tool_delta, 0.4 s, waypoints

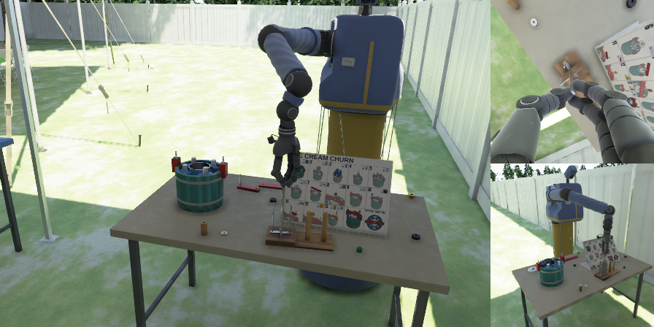R 154 578 1380, 2 100 3, 76 -4 65, 0, tips 0 -9 175, 15 9 178, -15 3 176. Base. Camera 822, 0 35 94, 100 -1 0

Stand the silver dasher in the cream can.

R501501444499500499500t500513494i500485494m500493497 B500500500
